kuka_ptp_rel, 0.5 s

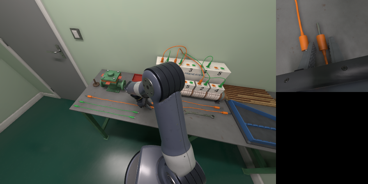R joints -41 42 88 -30 80 -37, 410 157 866, 0 -64 -77, -100 0 0, 28. Torso joints 429. Base. Head 12 48. Camera 18 171 1453, 65 14 -74, 21 -98 0

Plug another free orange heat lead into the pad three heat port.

PTP_REL {A1 0.00, A2 -0.45, A3 -0.08, A4 0.03, A5 0.47, A6 -0.27}
GRIP(0.4)
